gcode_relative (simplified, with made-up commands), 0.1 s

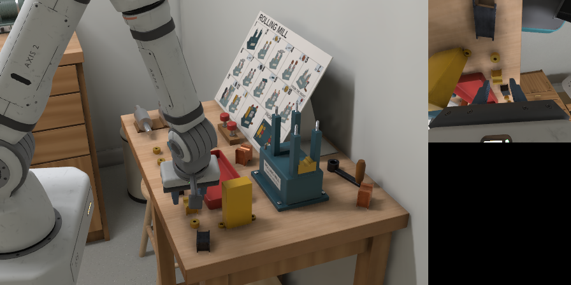R 378 130 899, -7 46 -88, -99 -16 0, 43. Base. Camera 396 -794 1551, 4 87 -49, 100 -6 -3

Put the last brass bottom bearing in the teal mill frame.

G91 G1 X0.4 Y1.6 Z-4.4
